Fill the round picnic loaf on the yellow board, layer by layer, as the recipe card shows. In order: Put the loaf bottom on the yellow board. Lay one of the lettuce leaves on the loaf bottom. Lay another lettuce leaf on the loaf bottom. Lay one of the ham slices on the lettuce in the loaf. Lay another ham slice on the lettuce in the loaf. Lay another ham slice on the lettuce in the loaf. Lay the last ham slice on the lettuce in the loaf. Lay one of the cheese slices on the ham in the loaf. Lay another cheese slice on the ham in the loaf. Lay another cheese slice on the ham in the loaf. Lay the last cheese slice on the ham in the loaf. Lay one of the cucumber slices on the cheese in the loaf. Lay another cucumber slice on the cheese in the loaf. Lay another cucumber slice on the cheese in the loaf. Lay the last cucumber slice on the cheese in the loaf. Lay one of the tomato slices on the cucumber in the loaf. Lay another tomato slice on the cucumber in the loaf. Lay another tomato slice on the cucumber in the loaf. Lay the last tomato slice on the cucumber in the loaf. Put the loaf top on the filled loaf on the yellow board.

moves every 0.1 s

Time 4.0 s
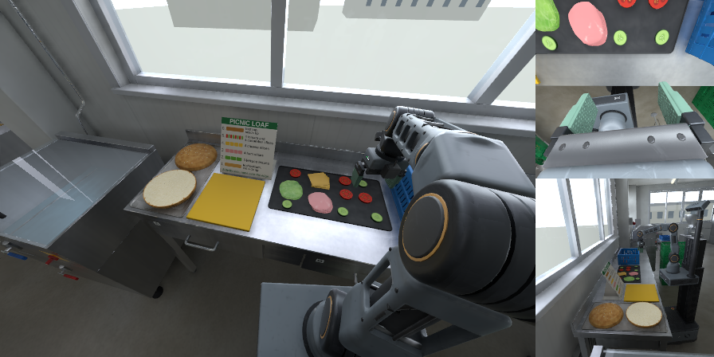C546 R579605343500600499600500496094e547540266

hold
B495500500
B484500500
B469500500
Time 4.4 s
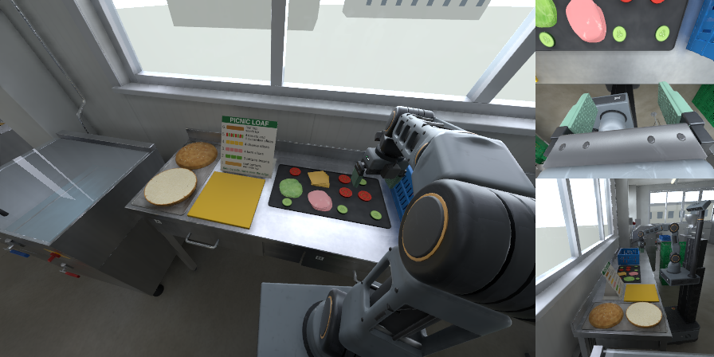C546 R579605343499600499600500496094e547540267

B456500500
B448500500
B445500500
B447500500
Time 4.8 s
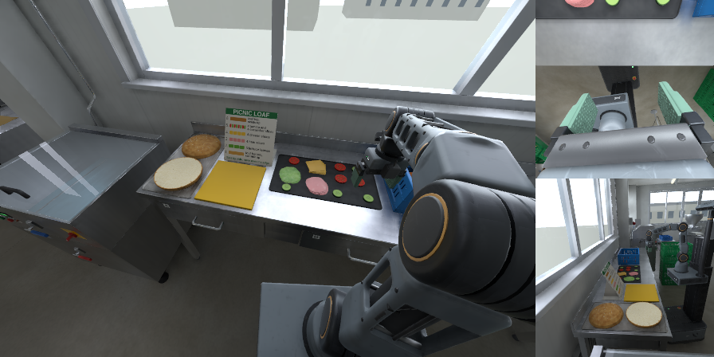C546 R579605343499600499600500496094e547540269

B454500500
B465500500
B480500500
B493500502
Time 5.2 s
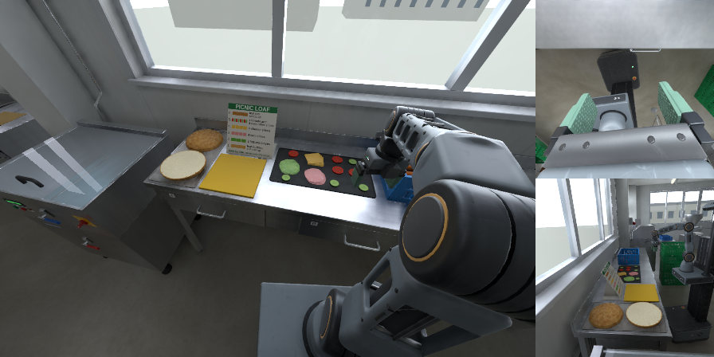C546 R579605343500600500600500496094e547540267

B500500507
B501500516
B500500526
B500500534
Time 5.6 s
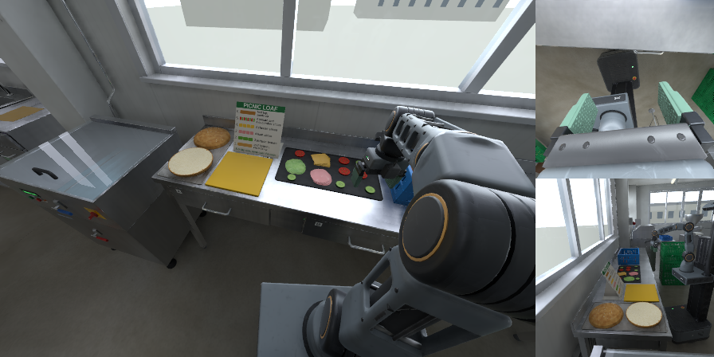C546 R579605343499600500600501496094e547540266

R499500500 B500500541
B500500548
B500500555
B500500561
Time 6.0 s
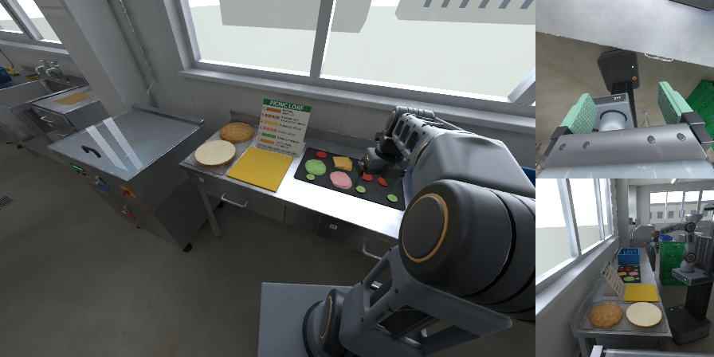C546 R579605343499600499600501496094e547540266

R500500501 B500500566
B500500572
B500500576
B500500579
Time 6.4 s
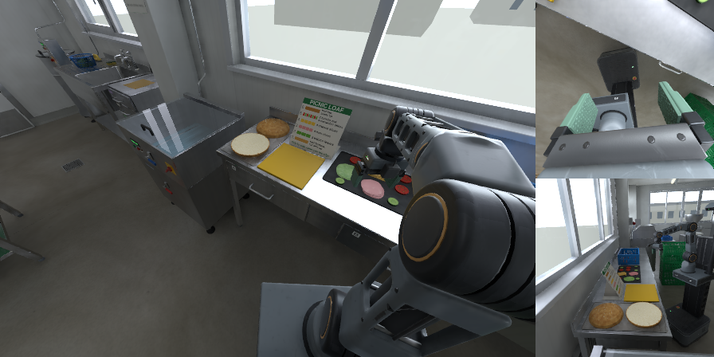C546 R579605343499600499600500496094e548540266

B500500580
R499500500 B500500581
B500500582
B500500582
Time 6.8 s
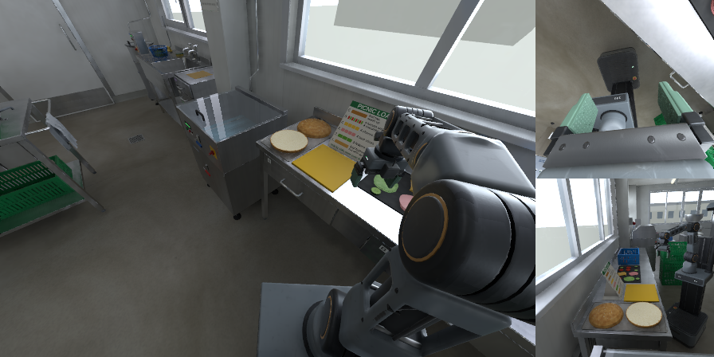C546 R579605343500600499600500496094e548540266

B500500580
B500500576
B500500574
B500500570
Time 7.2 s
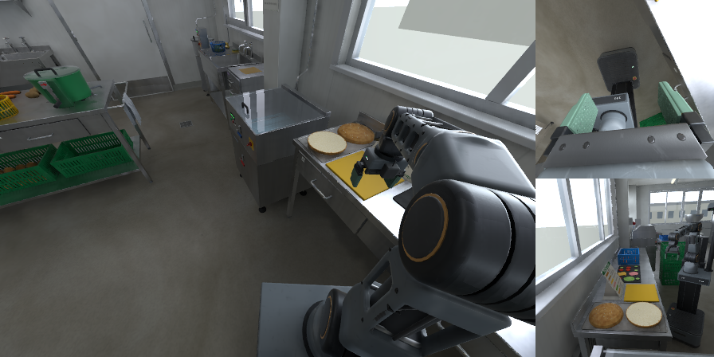C546 R579605343500600499600500496094e547540266

R501500500 B500500564
B500500558
B500500551
B500500544
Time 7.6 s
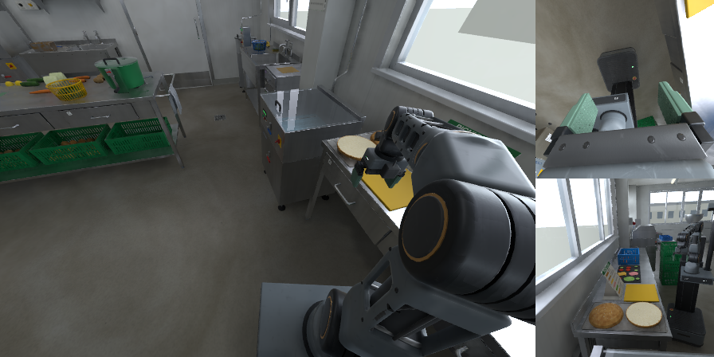C546 R579605343500600499600500496094e547540266

B500500536
B500500528
R501500499 B500500520
B500500511
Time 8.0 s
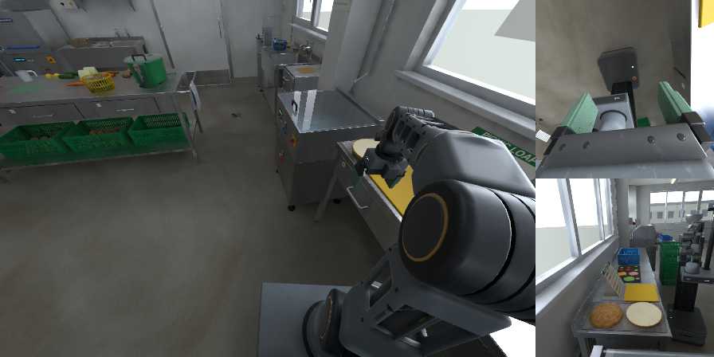C546 R579605343500600499600500496094e547540266

B502500504
B509500500
B521500499
B534500499
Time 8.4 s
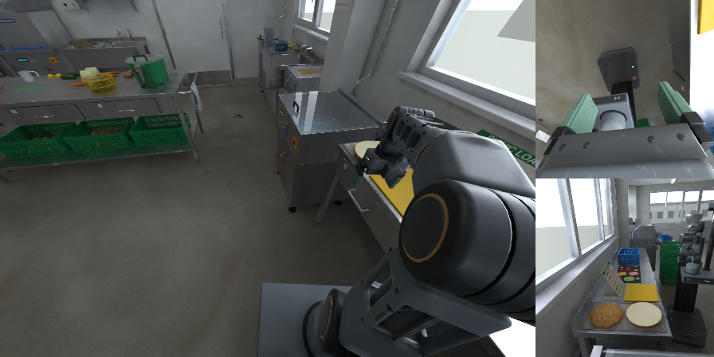C546 R579605343500600500600500496094e547540265

B544500499
B552500499
B558500499
B562500500
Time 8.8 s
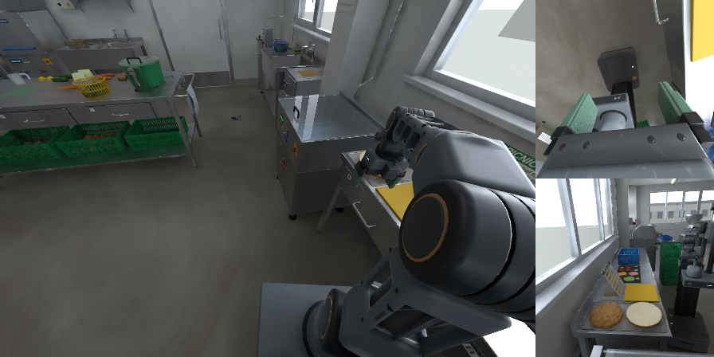C546 R579605343499600500600500496094e547540266

B563500500
B562500500
B558500500
B551500500
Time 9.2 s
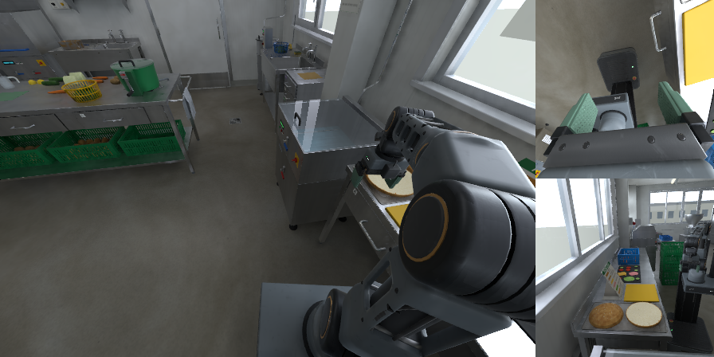C546 R579605343499600499600500496094e547540263

B542500500
B531500500
B519500500
B508500499
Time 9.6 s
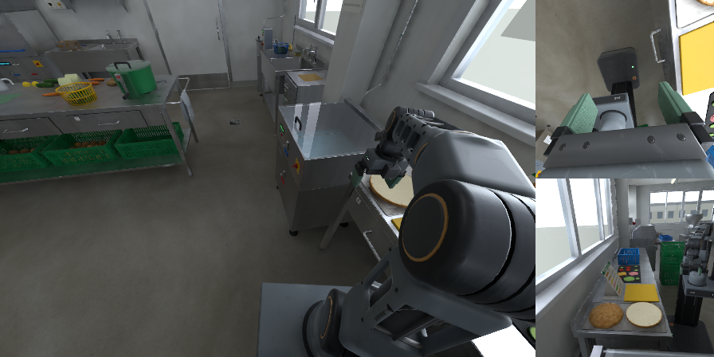C546 R579605343499600499600500496094e547540265

B502500495
B501500489
B502500480
R501500501 B504499472
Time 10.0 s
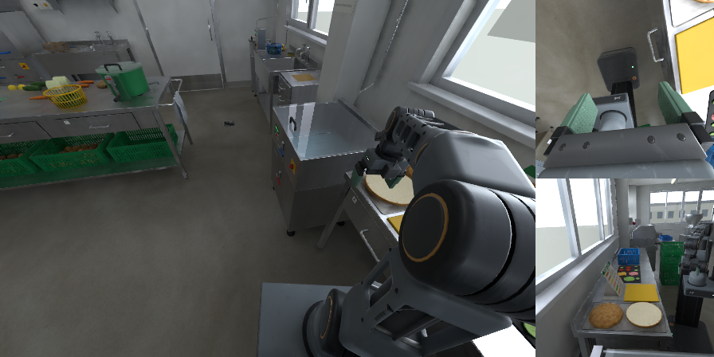C546 R579605343500600499600500496094e547540266

B505499465
B506499458
B508499452
B509499446
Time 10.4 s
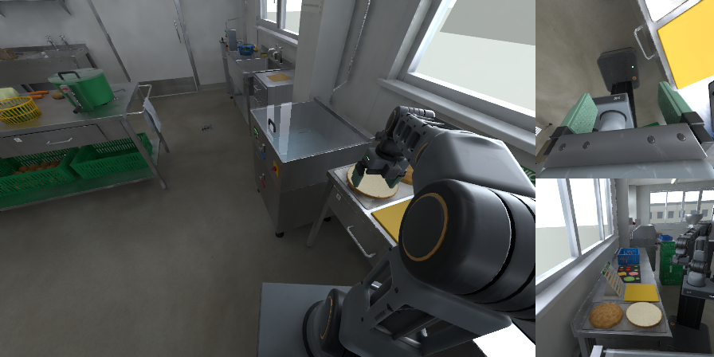C546 R579605343500600500600500496094e546540266

R501500500 B509499441
B510499436
B511499431
B512499427
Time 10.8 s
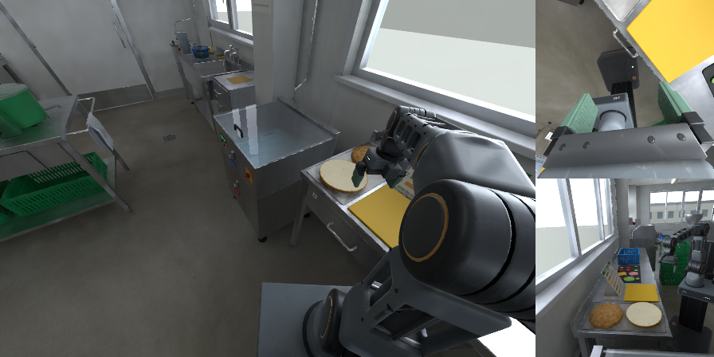C546 R579605343500600499600500496094e546540265

B512499424
B512499421
B513498420
B513498419
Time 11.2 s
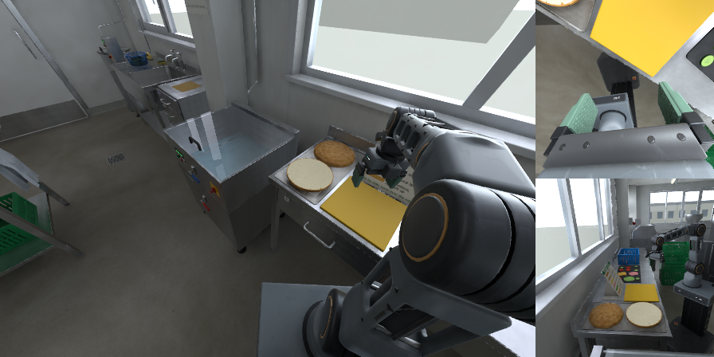C546 R579605343499600500600500496094e546540265

B513498419
B513498420
B513498421
B512498422
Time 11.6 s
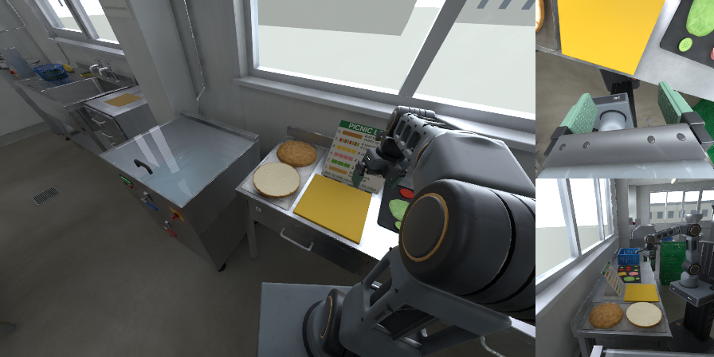C546 R579605343499600499600501496094e546540265

B512498424
B511498428
B511498431
B510498436
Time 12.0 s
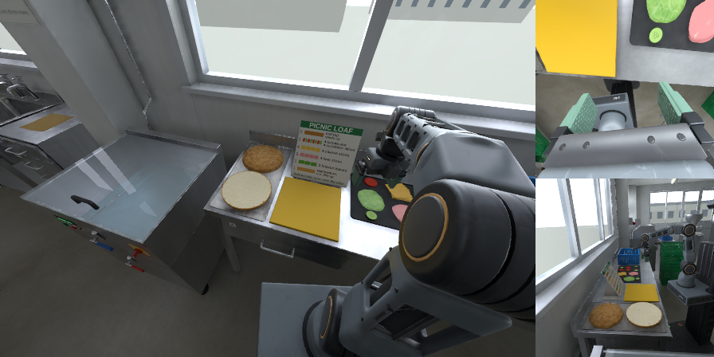C546 R579605343499600499600501496094e546540266

B509499442
B508499446
B507499451
B506499457
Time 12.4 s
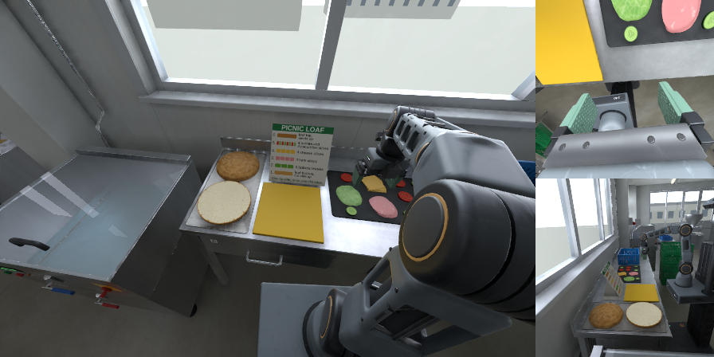C546 R579605343499600499600501496094e546540266

B505499465
R499500500 B504499473
B503499479
B501499487
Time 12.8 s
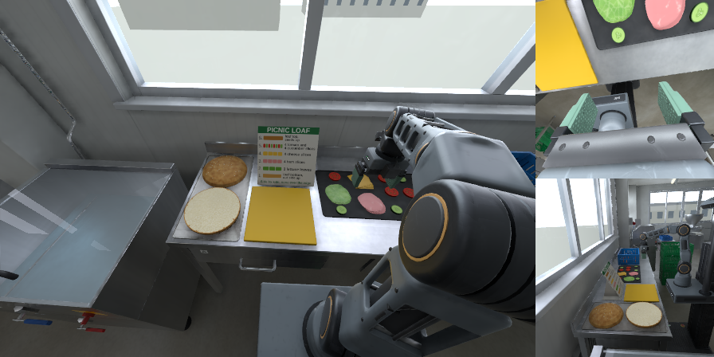C546 R579605343499600499600501496094e547540266

hold
hold
hold
hold
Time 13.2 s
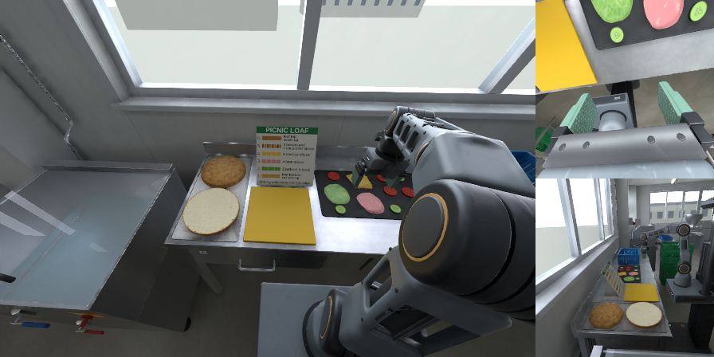C546 R579605343499600499600501496094e547540266

B504500500
B514500500
B522500502
B521500507
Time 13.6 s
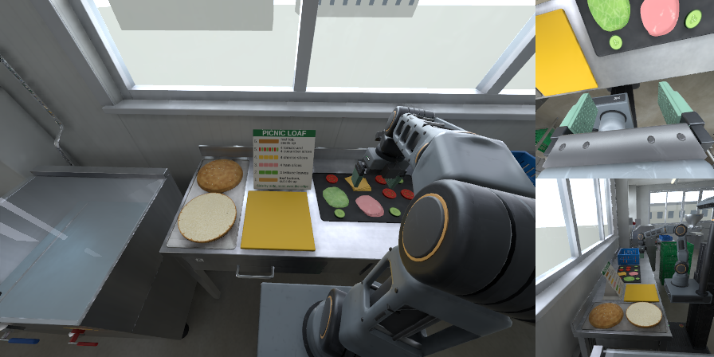C546 R579605343499600499600501496094e547540264

hold
hold
hold
hold
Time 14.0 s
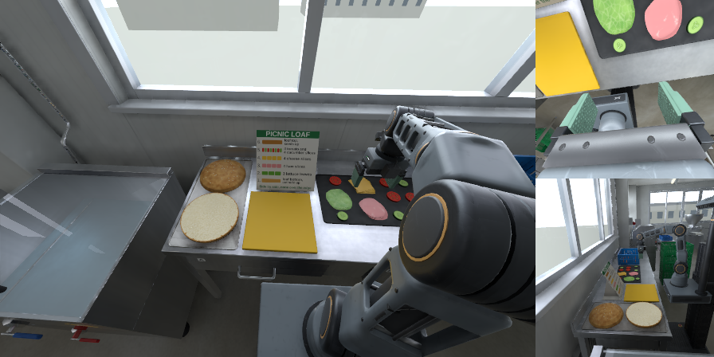C546 R579605343500600500600500496094e547540266

hold
hold
hold
hold
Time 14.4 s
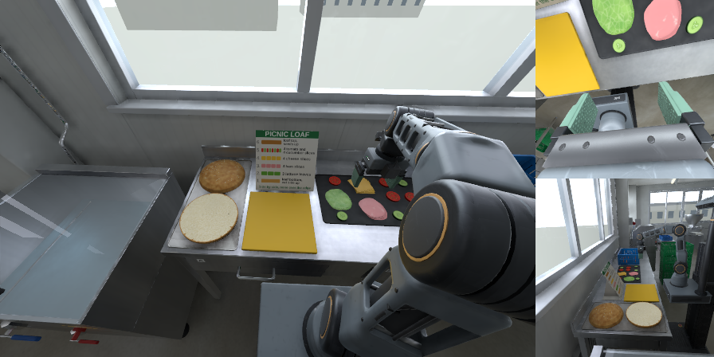C546 R579605343499600499600500496094e547540266

hold
R498500500500499500460
R490500501500496500460
R479500502500491500460
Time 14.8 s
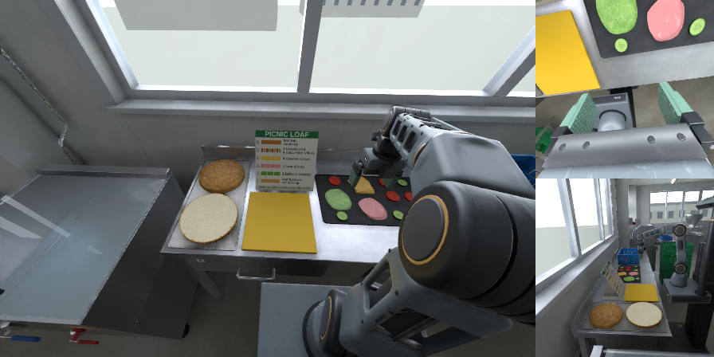C546 R576605343500600499600500501094e546540266

R463500503500484500500
R450500505500478500500
R441500506500474500460
R437500506500472501465
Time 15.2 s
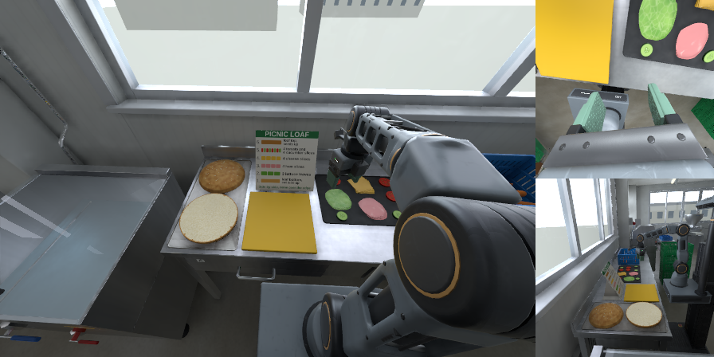C546 R554605345501600500594500535062e544540263

R435500506500472501500
R434500506500471501500
R435500506500471501500
R435500506500471501500
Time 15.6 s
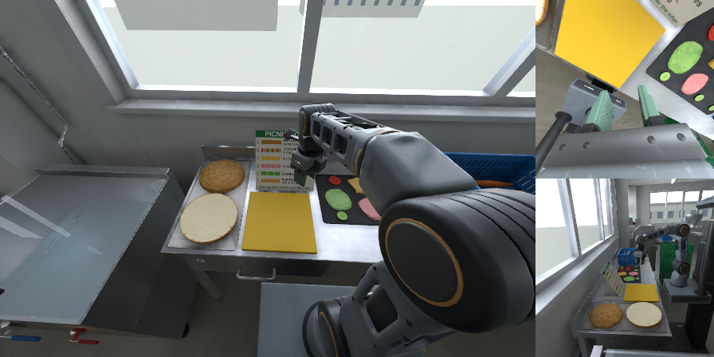C546 R525605347500600500570500571040e542540265

R434500506500471501500
R434500506500472501500
R434500506500472501500
R434500506500471500500
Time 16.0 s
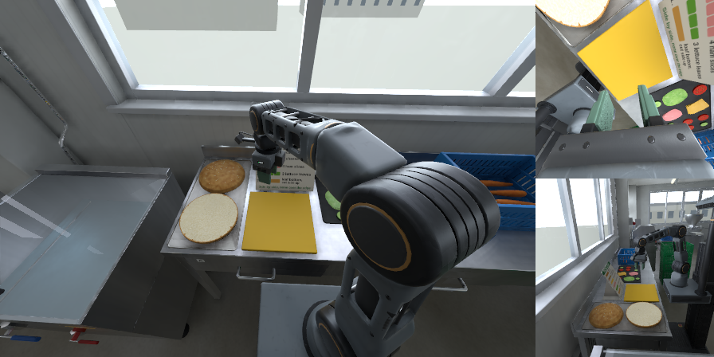C546 R496605350501600500534500594040e535542274

R435500506500471500500
R435501507500471501500
R434501507500471501500
R434502506500472501500
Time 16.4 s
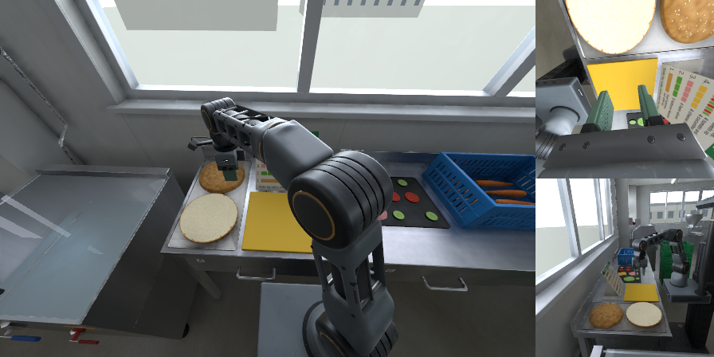C546 R468605352501600500490501600040e522548285

R436508506500474501500
R440516506501477501500
R450532505501485501500
R463543504500493501500
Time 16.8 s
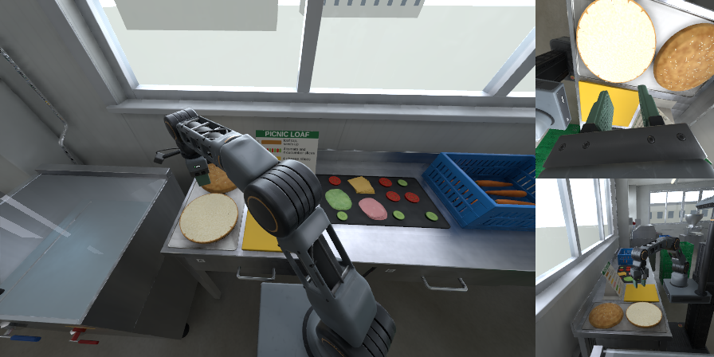C546 R444615354500600500463500593040e506560294

R476538503
R485527502
R493513501
R499505500500500500500
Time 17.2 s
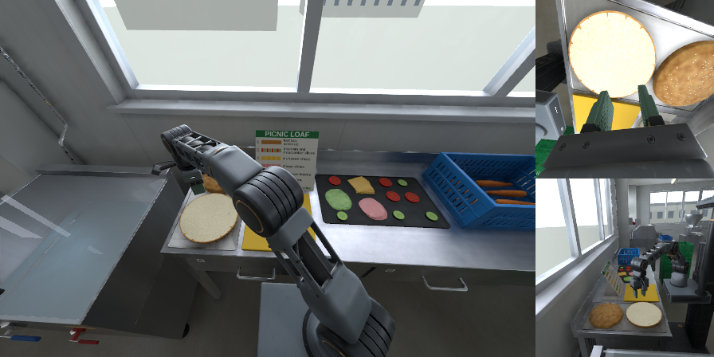C546 R438624355500600500462500592040e500566297

hold
hold
R500501501
R501512500
R502525499
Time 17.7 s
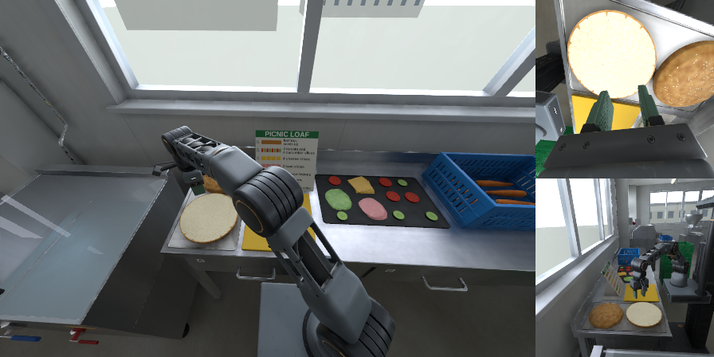C546 R438627355500600500462500592040e500566298

R503536499
R504542499
R504542499
R503538498
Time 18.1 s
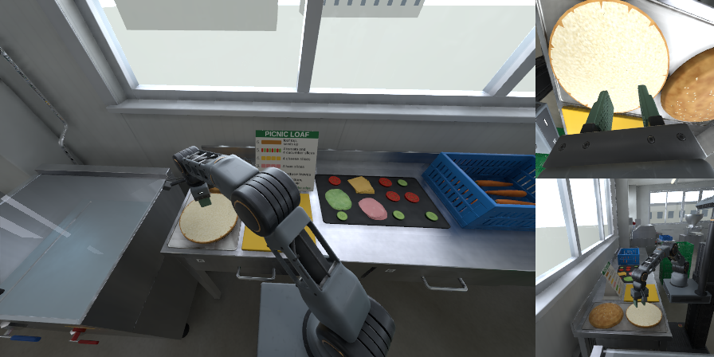C546 R440644354500600500462500592040e499568299

R502535499
R501531500
R500527500
R500522499
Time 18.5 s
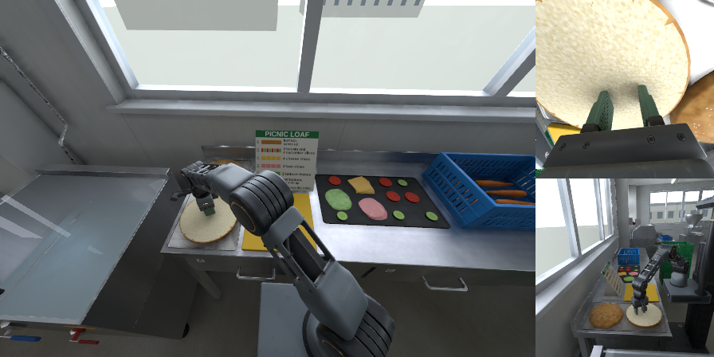C546 R440658354500600500462500592040e497573301

R500513499
R501506500
R501502500
hold
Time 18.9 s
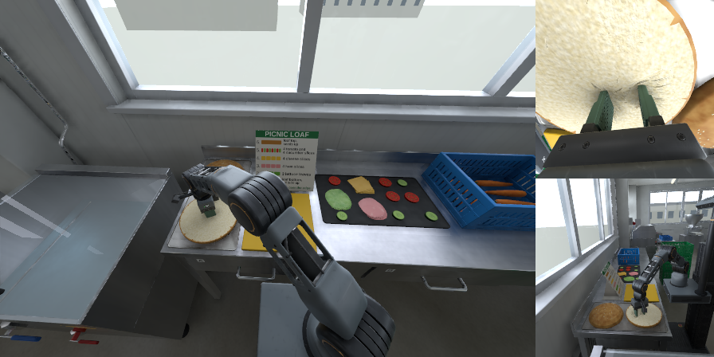C546 R440660354500600500462500592040e496573302

hold
R500503500
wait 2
R500502496
R500502491
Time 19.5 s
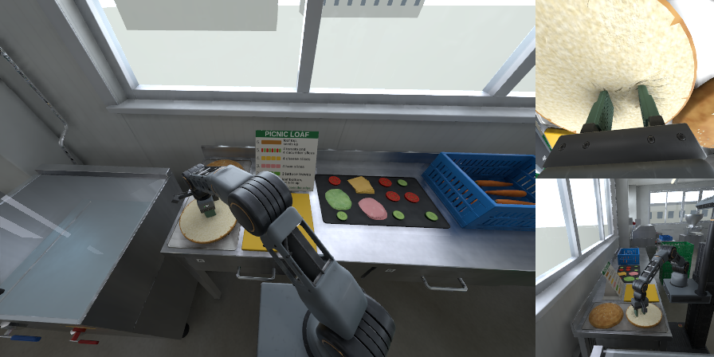C546 R440660353500600500462500592040e496573301

R499502484
R499502477
R499501472
R499502469
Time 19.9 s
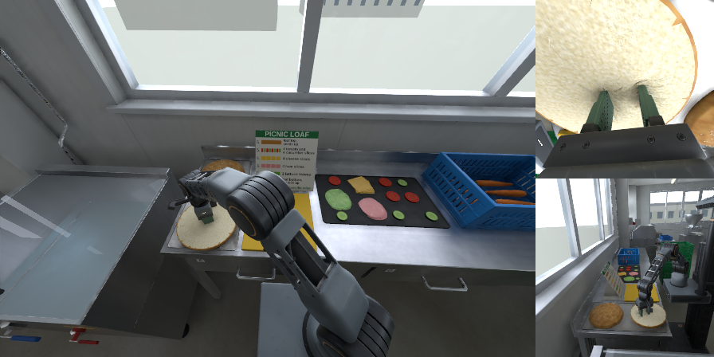C546 R440659345500600500462499593040e497568297

R499502469
R499501472
R499501478
R500502484
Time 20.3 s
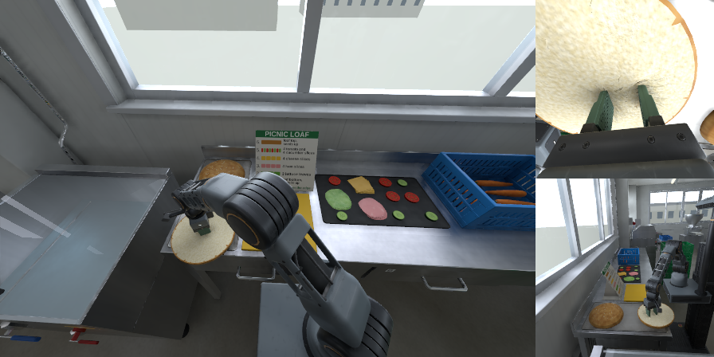C546 R440659334500600501462499593040e497564291

R500502489
hold
hold
hold
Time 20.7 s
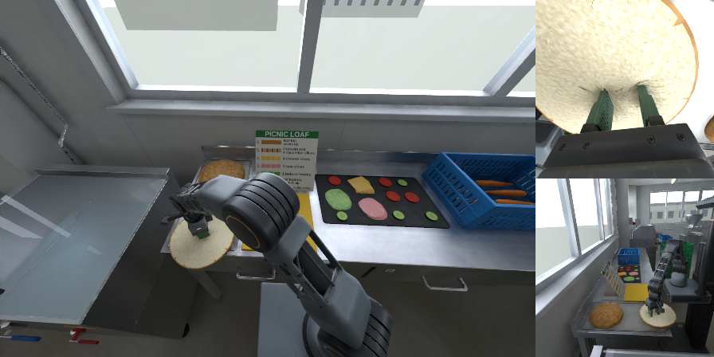C546 R439659331500600500462500592040e498563290

R500489498
R500476495
R499464486
R499457475501501500520
